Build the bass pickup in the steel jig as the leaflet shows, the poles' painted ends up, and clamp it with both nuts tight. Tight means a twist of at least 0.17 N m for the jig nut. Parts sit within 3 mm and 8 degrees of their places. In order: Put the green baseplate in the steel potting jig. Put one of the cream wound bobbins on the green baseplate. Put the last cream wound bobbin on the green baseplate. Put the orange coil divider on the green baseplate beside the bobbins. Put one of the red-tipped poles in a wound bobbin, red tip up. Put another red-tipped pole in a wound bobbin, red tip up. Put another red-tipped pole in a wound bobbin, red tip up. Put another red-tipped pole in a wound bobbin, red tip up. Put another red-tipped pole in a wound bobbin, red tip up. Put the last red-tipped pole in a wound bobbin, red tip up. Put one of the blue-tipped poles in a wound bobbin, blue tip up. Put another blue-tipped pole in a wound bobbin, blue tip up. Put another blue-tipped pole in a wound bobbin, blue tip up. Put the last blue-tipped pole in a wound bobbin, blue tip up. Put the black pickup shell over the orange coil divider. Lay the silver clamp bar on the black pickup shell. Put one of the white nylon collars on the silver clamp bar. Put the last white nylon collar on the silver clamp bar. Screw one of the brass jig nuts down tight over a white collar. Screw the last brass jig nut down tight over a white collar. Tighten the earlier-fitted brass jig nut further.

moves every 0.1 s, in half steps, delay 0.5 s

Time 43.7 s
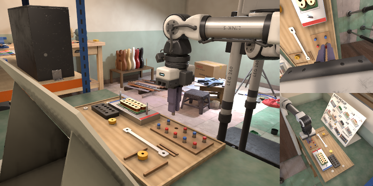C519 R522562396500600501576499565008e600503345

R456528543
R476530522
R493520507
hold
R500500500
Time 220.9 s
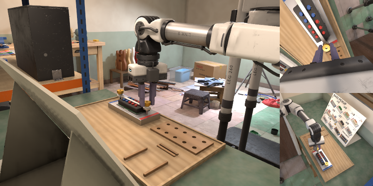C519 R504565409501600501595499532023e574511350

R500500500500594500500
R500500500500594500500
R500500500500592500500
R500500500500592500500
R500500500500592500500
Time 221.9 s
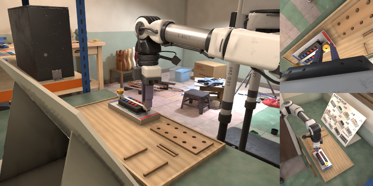C519 R504565409500600501521500402023e573515350

hold
R500500500500500500515
R500500500500500500509
hold
hold
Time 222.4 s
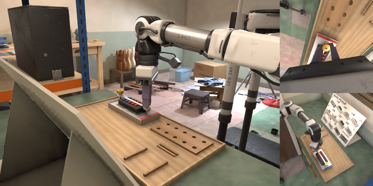C519 R504565409500600501478501403024e573516350

hold
hold
hold
hold
R500480502500492500500
R497462506500480500500
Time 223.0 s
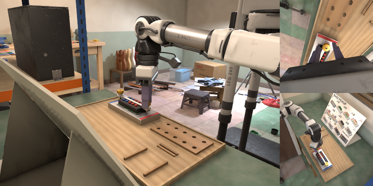C519 R504565409500600501477501403033e573516350

R492466511500448500500
R487482518500420500500
R482494519500406500500
R482498519500402500500
R484500522500400500500e478490510
R482500521500400500500
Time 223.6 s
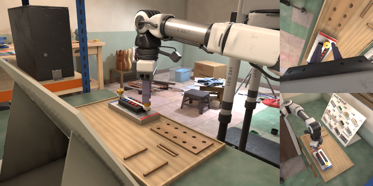C519 R504560410500600501489501401033e573514350

R482500519500400500500
R484500520500402500500
R484500520502402500500
R482500519502400502500
R482500519500400500500
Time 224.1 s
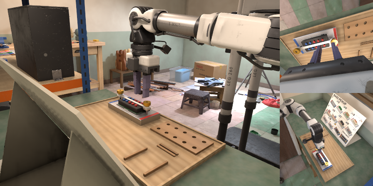C519 R499559415501600500569500428033e567508353

R484500522500402500500e479486515
R484500520500402500500e479490515
R484500520500402500500
R482500519500400500500
R482500521500400502500
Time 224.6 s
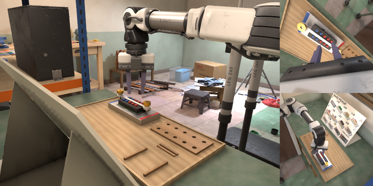C519 R495559420500600501599500511033e561504356

R482500519500402502500
R484500520500402500500
R484500520500400500500
R484498522500402500500
R482500519500402500500e482486519
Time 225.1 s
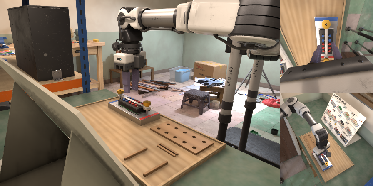C519 R490559425501600500552499585033e556499360

R482500519500400500500
R484500520500400500500
R484500520500402502500
R484504520500406502500
R485510518500414500500
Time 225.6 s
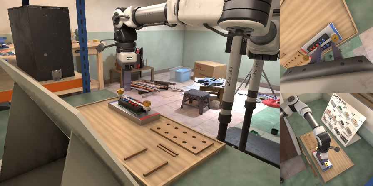C519 R486559430501600500465500594033e551493366

R488516512500440500500
R495522507500468500500
R498524502502486500500
R500520500
R500512500
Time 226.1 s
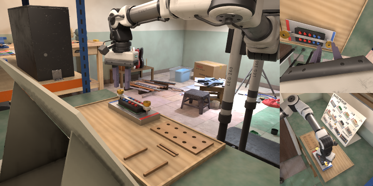C519 R482560436501600500405501531033e546488371

hold
hold
hold
R500500500500500500492
hold
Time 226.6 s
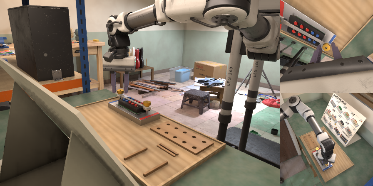C519 R481565437501600501400501509033e544488373

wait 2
R500500500500500500492
R500500500500500500492
hold
R500500500500500500492
R500500500500522500500
R500500500500560500500
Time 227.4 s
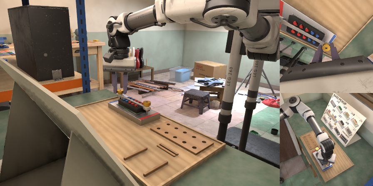C519 R481565437501600501400501509024e544489373

R500500500500594502500
R500500500500612500500
R500500500500618500500
R500500500500620500500
R498500500500620500500
R498500500500620500500
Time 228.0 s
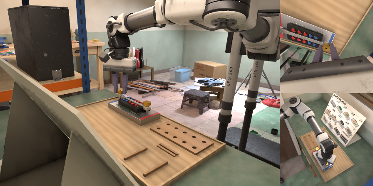C519 R481565437501600501407501537023e544490373

R498500500500620500500
R498500500500620500500
R498500502502620500500
R498500502502622500500
R498500502500616500500
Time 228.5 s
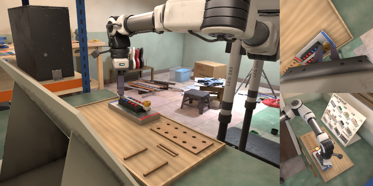C519 R481565437501600500490500599023e543496371

R500500502500604500500
R500500502500596498500
R500500502502594498500
R500500502502592500500
R500500502502592500500
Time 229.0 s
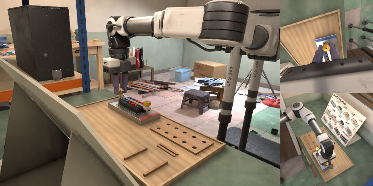C519 R481565437501600500584499554023e543501370

R500500502500594500500
R500500502500594500500
R500500502500594500500
R500500502500594500500
R498500502500594500500
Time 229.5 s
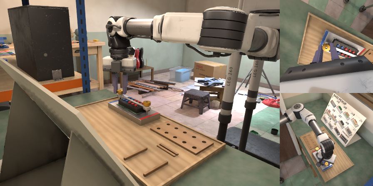C519 R481565437501600500596499470023e542505370

R498500502500594500500
R500500502500590500500
R502500502500582500500
R502500500500562500500
R500500502502532500500
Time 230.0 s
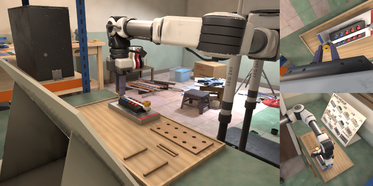C519 R481565437501600500541499409024e542507370

hold
hold
R500500502500500500514
R500500502500500500509
hold
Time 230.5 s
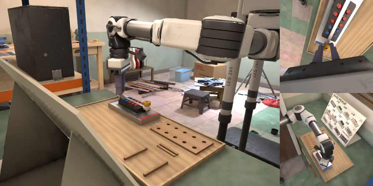C519 R481565437501600500475500403024e542509370

hold
hold
hold
hold
hold
R500480500
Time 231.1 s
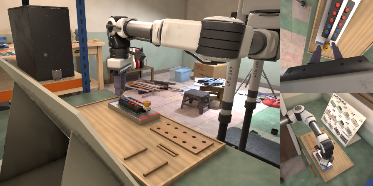C519 R481565437501600500473500404038e542509370

R504454499
R518426499
R535410500
R553406501
R563414501
R555434498
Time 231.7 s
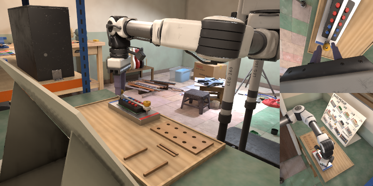C519 R481564437501600500473500404033e542508370

R539454499
R518478499
R506494501
hold
R500500500
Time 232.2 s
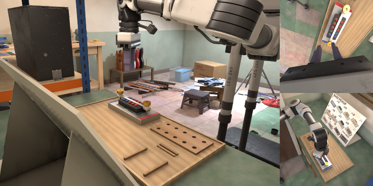C519 R491542437500600500473500404033e547497367

hold
hold
hold
hold
hold
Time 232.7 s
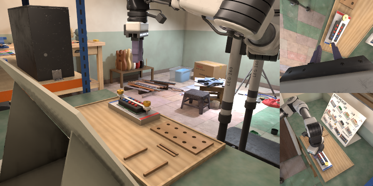C519 R496535437500600500473500404033e550494366

hold
hold
hold
hold
hold
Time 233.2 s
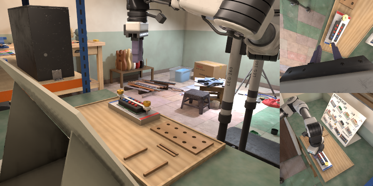C519 R496535437501600500473500404033e550494366

done
